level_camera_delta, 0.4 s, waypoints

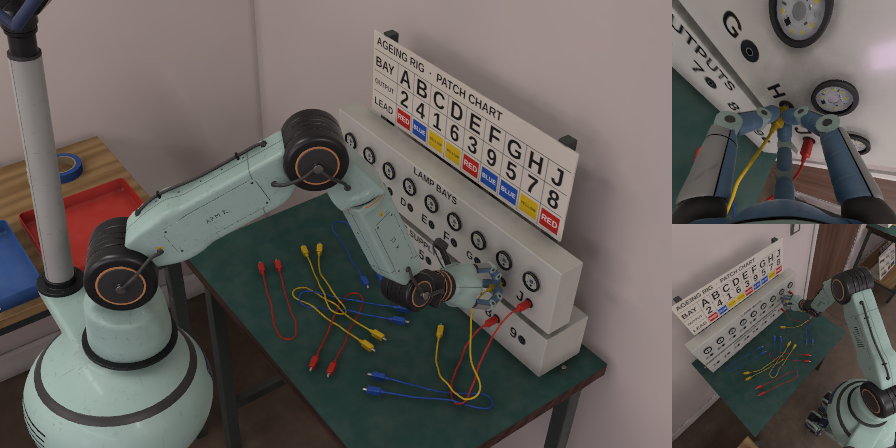R 313 1158 1249, 75 44 50, 67 -45 -60, 5, tips 0 -14 145, 5 3 144, -10 7 145. Base. Camera 2090, 0 63 78, 100 0 0

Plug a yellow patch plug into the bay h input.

R508501505499499500501t500518490i483490488m523485483 B500500500
